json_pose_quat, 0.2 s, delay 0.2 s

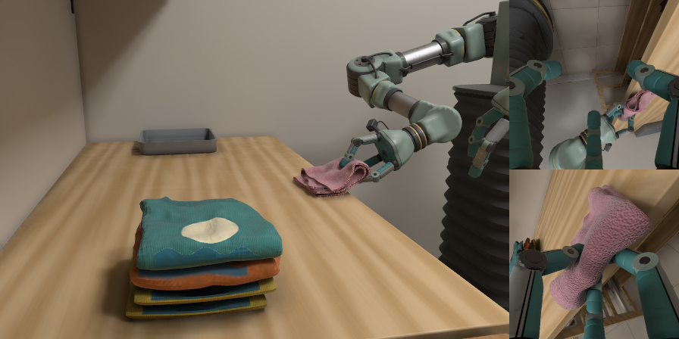R 535 18 35, 91 1 -41, -41 1 -91, 10, tips 0 -17 145, 8 5 143, -11 7 144. L 392 281 104, 20 -33 -92, 87 50 1, 79, tips 0 48 147, 41 -24 147, -41 -24 147. Base. Camera 916 962 289, -18 -95 -24, -98 18 0
{"right": {"position": [0.535, 0.018, 0.035], "rotation": [0.390, -0.592, 0.593, -0.380], "gripper": 0.010, "thumb": [0.000, -0.017, 0.145], "index": [0.008, 0.005, 0.143], "middle": [-0.011, 0.007, 0.144]}, "left": {"position": [0.392, 0.281, 0.104], "rotation": [0.175, 0.491, 0.848, -0.095], "gripper": 0.079, "thumb": [0.000, 0.048, 0.147], "index": [0.041, -0.024, 0.147], "middle": [-0.041, -0.024, 0.147]}, "base": [0.000, 0.000, 0.000]}

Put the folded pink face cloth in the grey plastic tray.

{"right": {"position": [0.545, 0.018, 0.056], "rotation": [0.386, -0.591, 0.598, -0.379], "gripper": 0.000, "thumb": [0.000, -0.004, 0.138], "index": [-0.006, -0.003, 0.135], "middle": [0.004, -0.003, 0.134]}, "left": {"position": [0.392, 0.281, 0.105], "rotation": [0.174, 0.491, 0.848, -0.095], "gripper": 0.080}}
